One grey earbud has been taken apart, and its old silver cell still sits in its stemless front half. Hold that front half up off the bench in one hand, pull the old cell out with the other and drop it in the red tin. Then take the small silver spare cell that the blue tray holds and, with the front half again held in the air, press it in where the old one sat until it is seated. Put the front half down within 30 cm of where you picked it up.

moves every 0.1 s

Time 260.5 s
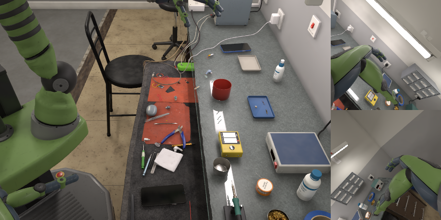C543 R454624317593525526528497404118t515472641i523610644m506610644e320558340 L524591445563537432428495431118t515527641i523390644m506390644e376556456

R499499500 L499499501
R499498500 L499498501
R499493500e500494500 L499493501e500494500
R499486501e500487500 L499486500e500486501
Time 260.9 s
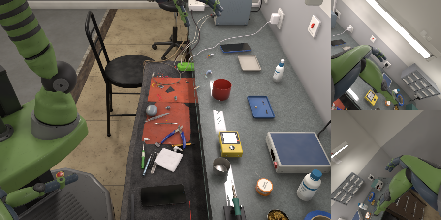C543 R454623316593525526527497404118t515472641i523610644m506610644e320558340 L524590445563537432428495431118t515527641i523390644m506390644e376556456

R499478501e501478500 L499478500e500478501
R499471501e499473500 L499470501e500473497
R499464500e496470501 L499464501e500471491
R500464500e497470501 L500464501e500470493
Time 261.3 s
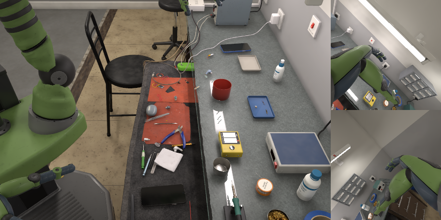C543 R454614316593525526527497404118t515472641i523610644m506610644e320550340 L524581445563537432428495431118t515527641i523390644m506390644e376549455

R500466500e498470501 L499466500e500470495
R500469501e500470500 L499470500e500470499
R499470501e500470500 L499470500e500470501
R499470501e500470500 L499470501e500470501
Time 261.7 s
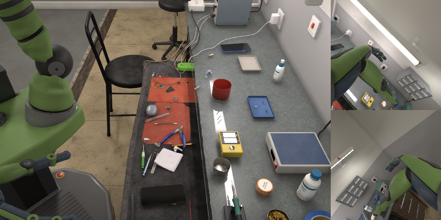C543 R454605316593525526528497404118t515472641i523610644m506610644e319541341 L524572445563537432428495431118t515527641i523390644m506390644e376540454

R499470501e500470500 L499470501e500470501
R499469501e500470500 L499469501e500470499
R499469500e500470500 L499470500e500470500
R499469500e500470500 L499469500e500470501
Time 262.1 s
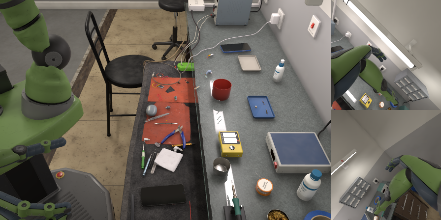C543 R454595316593525526528497404118t515472641i523610644m506610644e319532341 L524562445563537432428495431118t515527641i523390644m506390644e376530454

R499469500e500470500 L499469500e500470501
R499470501e501470500 L499469501e500470501
R499471501e501470500 L499471501e500470502
R499475501e504471499 L499475501e500470508
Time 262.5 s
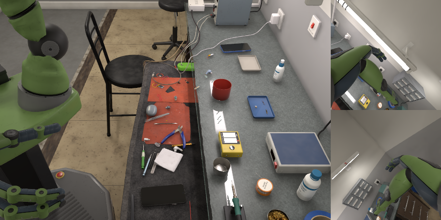C543 R454586316593525526527497404118t515472641i523610644m506610644e319522341 L524553445563537432428495431118t515527641i523390644m506390644e376521454

R500481501e505476498 L500482501e500475510
L500489500
hold
R499498500
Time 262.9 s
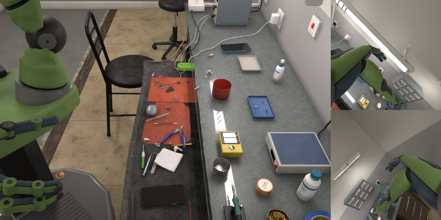C543 R454583317593525526528497404118t515472641i523610644m506610644e320516340 L524550445563537432428495431118t515527641i523390644m506390644e376515457

hold
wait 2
L499499501
Li498500500m499510500
Li496500500m498539492
